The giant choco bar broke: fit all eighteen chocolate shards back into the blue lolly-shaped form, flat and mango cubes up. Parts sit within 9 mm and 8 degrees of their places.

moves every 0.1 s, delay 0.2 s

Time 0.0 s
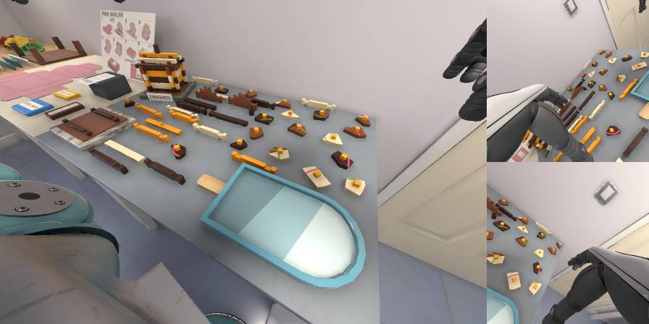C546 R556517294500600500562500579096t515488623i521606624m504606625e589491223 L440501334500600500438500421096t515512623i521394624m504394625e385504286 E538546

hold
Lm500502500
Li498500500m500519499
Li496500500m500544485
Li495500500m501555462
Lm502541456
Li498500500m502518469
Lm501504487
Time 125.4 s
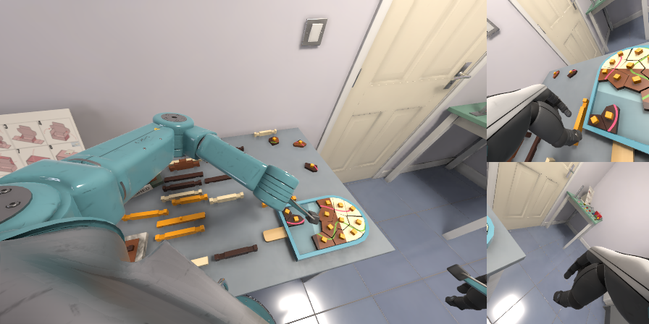C546 R618616260500600500591500542018t516524625i515570625m507544574e625540188 L524613322501600500459500409019t515477625i515430626m506456573e449561335 E532546

L449495540500495501500e437484492
L449495541500495500500m500500501e439482486
L449496541500495500500
L448497540500495501500
L448498540501495501500
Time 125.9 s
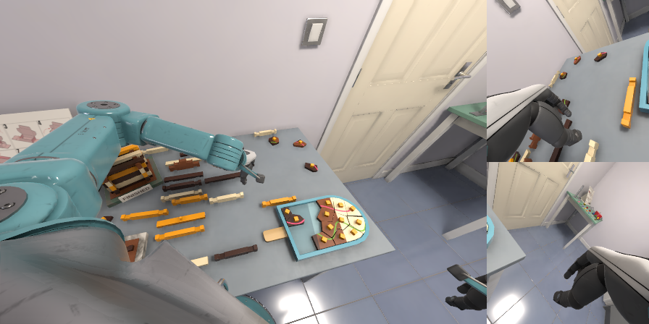C546 R618616260500600500591500542018t516524625i515570625m507544574e625540188 L497610344501600500466500406019t515477625i515430626m506457574e416552330 E532546

L449499540501496500500
L449500541500496500500
L449500541500495500500
L449501540500495500500
L449503540500495500500
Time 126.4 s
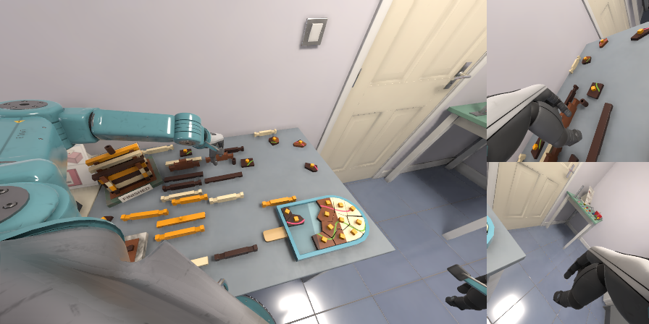C546 R618616260500600500591500542018t516524625i515570625m507544574e625540188 L470610365500600500474500403019t515477625i515430626m506456574e396546317 E532546

L449505540500495500500
L449507540501496500500
L449509540501496500500
L451513538500496500500
L458518533500496500500
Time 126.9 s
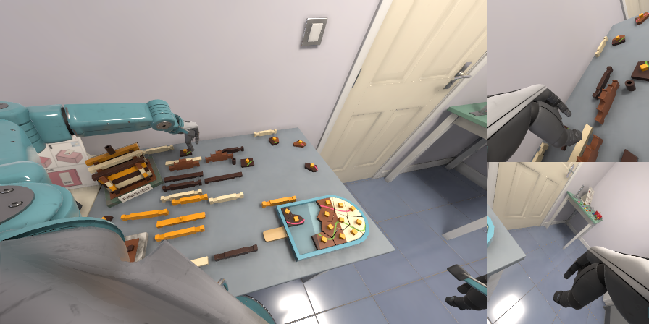C546 R618616260500600500591500542018t516524625i515570625m507544574e625540188 L443613386501600500482500402019t515477625i515430626m506456574e390544311 E532546

L466522527501497501500
L479521517501498501500
L490517508
L497509502
L500503500
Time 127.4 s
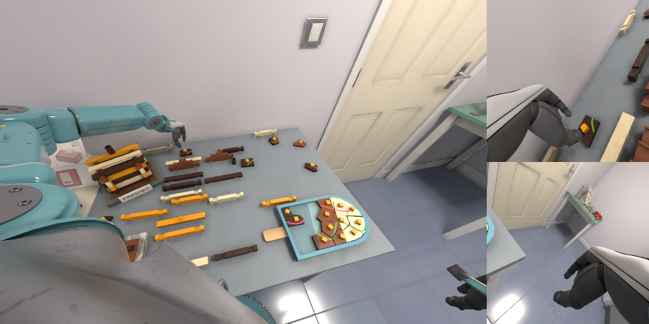C546 R618616260500600500591500542018t516524625i515570625m507544574e625540188 L428622398500600500486500401019t515477625i515430626m506456574e393547314 E532546

hold
hold
L503509499500497500500t500493500i500507500
L504517498500494500500
L504519499500495500500t500493499i500507499
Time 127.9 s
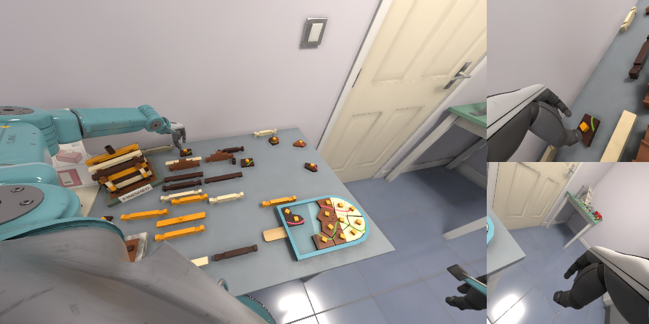C546 R618616260500600500591500542018t516524625i515570625m507544574e625540188 L428624398500600500488500401017t515475625i515431626m506456574e394548315 E532546

L502516500500497500500t501494499i501507499
L501511500t501495500i501506500
L500506499
Lt500501500i500501500
L500502500t500497498i500504498m500500498
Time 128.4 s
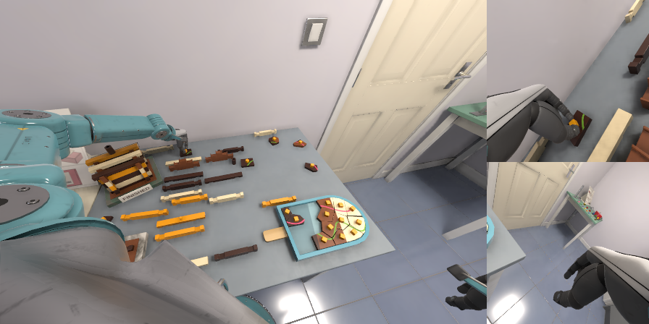C546 R618616260500600500591500542018t516524625i515570625m507544574e625540188 L429631398500600500493500400004t515467625i516440626m506456575e396550316 E532546

L500501500m500500497
L500500500t500495499i501504499m500500497
L500496500m500500497
L500493500m500500497
L500488500m500500497
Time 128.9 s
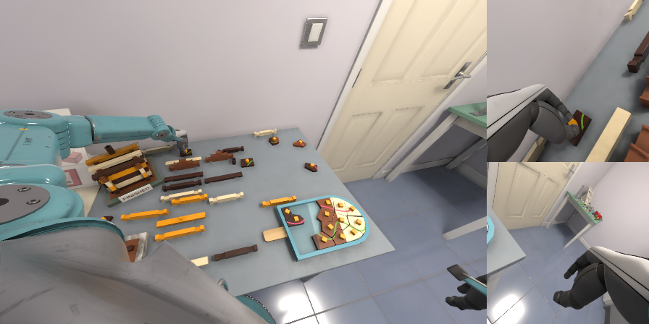C546 R618616260500600500591500542018t516524625i515570625m507544574e625540188 L429631398500600500493500400003t515467624i516441625m506456571e396550316 E532546

L500484500
L501477499
L504472497
L515467488
L527464478
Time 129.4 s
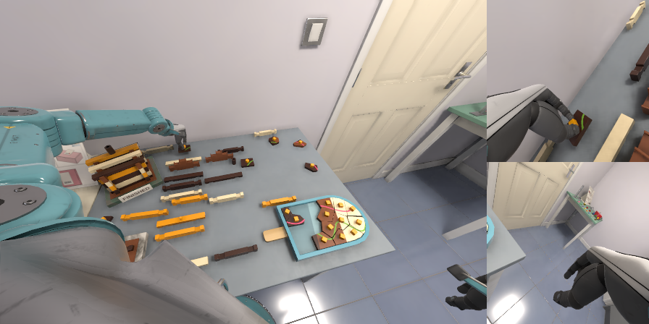C546 R618616260500600500591500542018t516524625i515570625m507544574e625540188 L430622397500600500493500400003t515467624i516441625m506456569e393547314 E532546

L537469469499501500500
L543477464
L546485462
L547489461
L548492460
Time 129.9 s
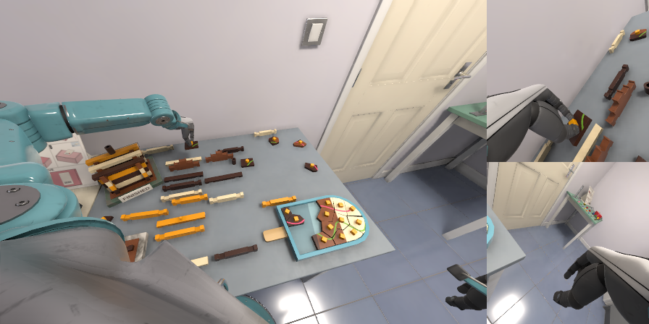C546 R618616260500600500591500542018t516524625i515570625m507544574e625540188 L449607381500600500492500400003t515466624i516441625m506456568e390544311 E532546

L548495460500501500500
L549497460e522507521
L549499460499501500500
L548499461
L548502460
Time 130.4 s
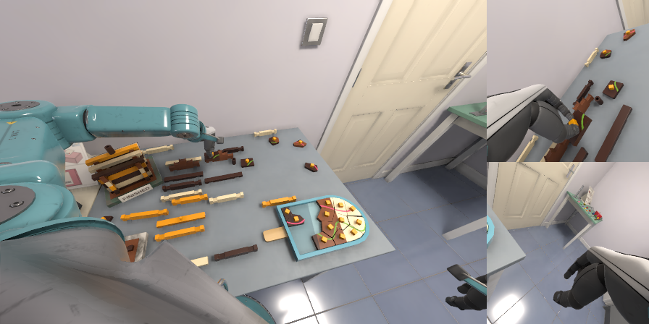C546 R618615260500600500591500542018t516524625i515570625m507544574e625540188 L474604360500600501491501400003t515466624i516441625m506456568e400548321 E532546

L548503460500501500500
L548504460
L548505460e560517519
L548506460499501500500e564516514
L548506460e567512509
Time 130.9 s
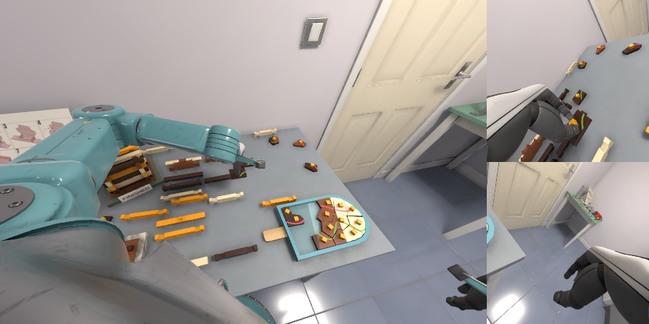C546 R618615260500600500591500542018t516524625i515570625m507544574e625540188 L500606339500600500490500400003t515466624i516441625m506456568e427557333 E532546

L548508459e570500505
L549509460500501500500e572486501
L548511461t502496499e573479495
L547513461e572476488
L545515462e566483481
